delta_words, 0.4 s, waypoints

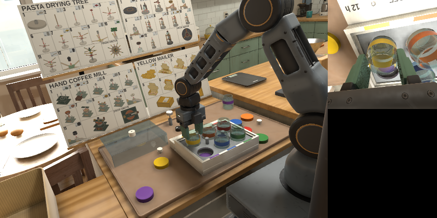R 47 451 768, -1 100 0, 88 1 47, 48. Base. Camera 552, -5 41 91, 99 13 0

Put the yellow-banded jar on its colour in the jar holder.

R right 0 tipaway 0 open 15 B500500500
